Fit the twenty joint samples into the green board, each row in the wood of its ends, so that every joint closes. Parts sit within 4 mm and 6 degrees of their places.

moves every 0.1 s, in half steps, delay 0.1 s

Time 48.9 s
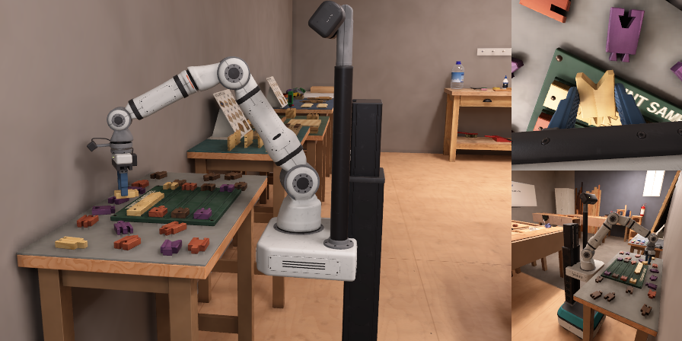C512 R398608679500600499455501589043e484513689

R558506620501418498500
R556508619502420501500
R551510606502428501500
R543514589502438501500
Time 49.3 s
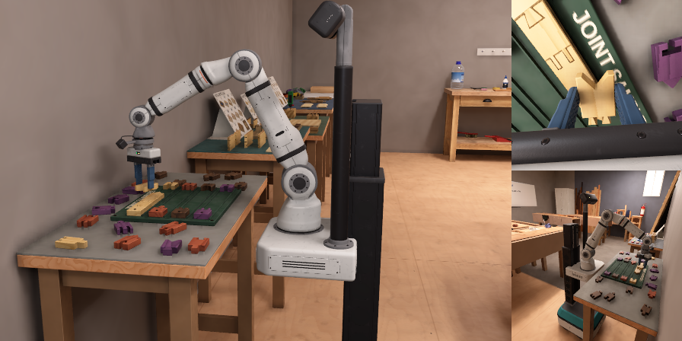C512 R410609704501600499414501551043e493508698

R532518565501454498500
R521516545501470498500
R512510522501484498500
hold
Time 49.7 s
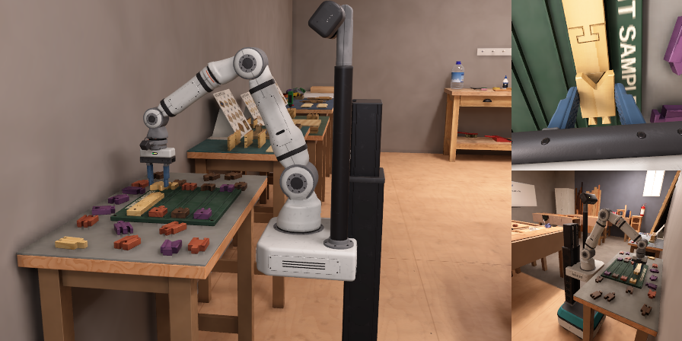C512 R418612718501600499402501518043e496507702

R499498502
hold
hold
R499502497
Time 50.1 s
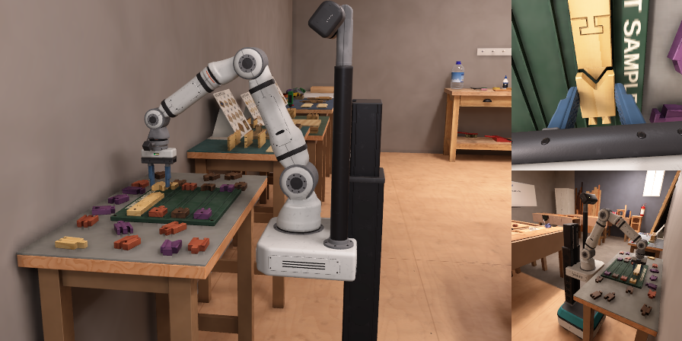C512 R418612720501600499401501516043e496507703

R499504497
R500508500
R500508500
R500510500
